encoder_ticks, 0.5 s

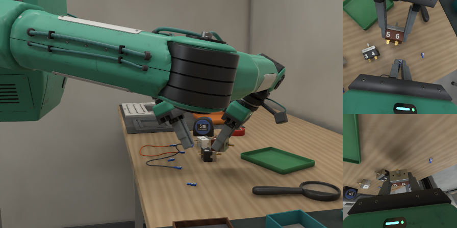R joints 79 27 -88 86 -70 87 -93, 548 -53 896, -43 25 -87, -50 -87 0, 45. L joints 82 20 -99 123 -129 78 -102, 467 -38 893, 39 -22 -89, -49 -87 0, 9. Torso joints 617. Camera 349 -927 1150, 8 98 -20, 100 -9 -1
2942,2352,1050,3025,1250,3042,994,45,2980,2280,926,3444,578,2938,888,9,617

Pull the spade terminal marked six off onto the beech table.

2954,2170,1061,2646,1246,3116,810,35,2958,2221,921,3266,734,2911,755,0,617
